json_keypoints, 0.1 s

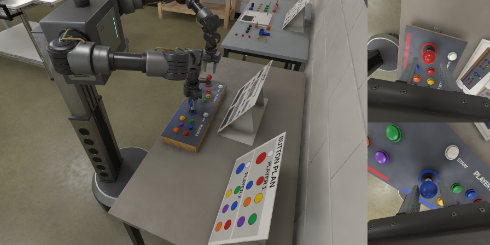R 501 -6 105, 0 0 -100, 55 -83 0, 41. L 590 260 157, 0 0 -100, 96 -30 0, 46. Base. Camera 540 -949 907, -7 71 -70, 100 8 -1
{"right": {"points": [500.0, -6.3, 225.4, 483.8, 19.5, 105.4, 517.4, -31.4, 105.4]}, "left": {"points": [589.6, 260.6, 276.6, 621.6, 250.4, 156.7, 558.2, 270.0, 156.5]}, "base": [0.0, 0.0, 0.000]}

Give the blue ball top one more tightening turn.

{"right": {"points": [501.0, -6.0, 231.1, 484.5, 19.6, 111.1, 518.1, -31.3, 111.1]}, "left": {"points": [590.4, 260.8, 276.0, 622.3, 250.6, 156.1, 559.0, 270.2, 155.9]}}
